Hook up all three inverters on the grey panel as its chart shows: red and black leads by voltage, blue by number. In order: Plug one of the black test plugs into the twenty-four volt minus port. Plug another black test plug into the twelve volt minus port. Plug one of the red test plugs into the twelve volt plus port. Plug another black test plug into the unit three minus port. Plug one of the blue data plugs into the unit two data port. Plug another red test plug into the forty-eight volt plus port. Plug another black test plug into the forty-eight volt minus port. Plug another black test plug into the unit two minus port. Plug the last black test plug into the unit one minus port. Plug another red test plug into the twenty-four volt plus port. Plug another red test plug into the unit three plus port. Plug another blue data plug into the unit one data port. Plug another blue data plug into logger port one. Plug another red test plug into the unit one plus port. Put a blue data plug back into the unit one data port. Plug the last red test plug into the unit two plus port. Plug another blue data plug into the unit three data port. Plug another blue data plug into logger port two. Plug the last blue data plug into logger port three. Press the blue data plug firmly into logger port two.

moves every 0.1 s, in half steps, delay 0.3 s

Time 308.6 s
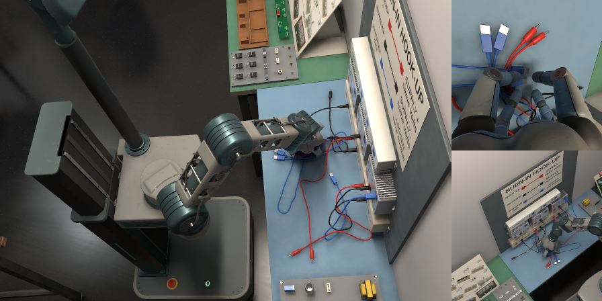C560 R512834441505593535580475555042t500469657i530500658m500530657r470500657e462729387

R500486500t500512497i482500493m500483494r517500494
R501486499t500521493i471500486m500472487r528500487
R504496496t500527487i463500476m500463477r537500477
R506510497t500498503i510500505m500509505r491500505
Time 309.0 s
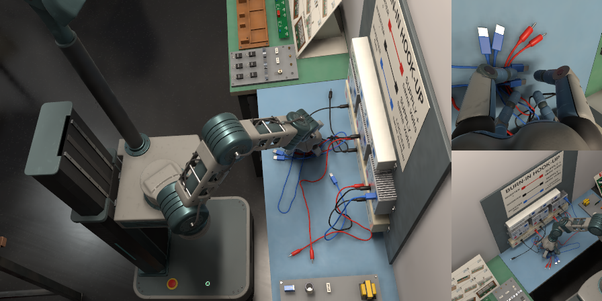C560 R512833442505593535580475555047t500464657i530500657m500530657r470500657e462728387

R504522498t500489506i513500508m500511507r488500508
R503528500t500492505i507500505m500505504r493500505e512520505
R501532501t500496503i510500504m500509504r490500504
R500524503t500501502i505500503m500504503r495500503
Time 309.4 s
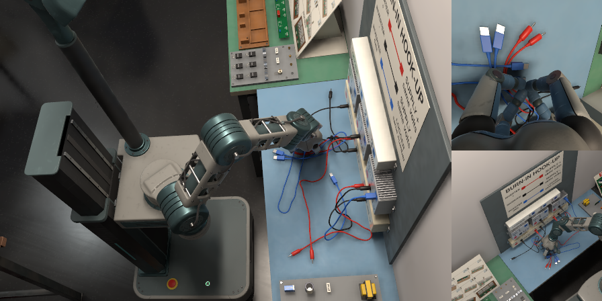C560 R512833441505593535580475555014t500481652i513500650m500514651r487500651e463729387

R500514500t500496502m500505503
R500512497t500506497i485500493m500485493r515500493
R498512493t500519490i466500480m500466480r533500481
R500512492t500526484i458500469m500458468r542500469
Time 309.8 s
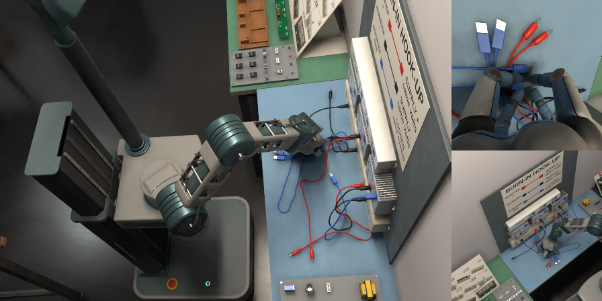C560 R512838441505593535580475555028t500476656i524500656m500524657r477500656e464731387

R500510492t500524486i471500478m500471477r538500472
R500508492
R501508493m500474479r536500472
R501506493
